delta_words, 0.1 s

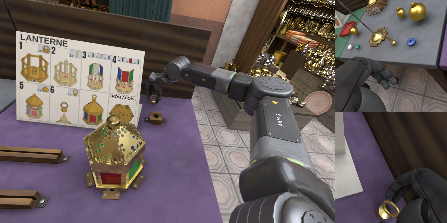R -2 428 624, 0 100 0, -64 1 77, 39, tips 15 20 124, 24 74 125, 6 74 125, -10 40 66, -21 39 59. L -534 255 -70, 0 100 0, 71 0 -70, 48, tips 15 -15 125, 24 -78 126, 6 -78 125, -10 -41 66, -22 -39 59. Base. Head -46 30. Camera 459, 10 62 78, 99 -15 0

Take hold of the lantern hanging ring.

R right 1 down 15 tipaway 0 close 8t500504500i500495500m500495500r500500500l500500499 L right 1 up 1 near 1 tipaway 0t501499500i500501500m500500500r500500500l500500499 B500500500 E501500
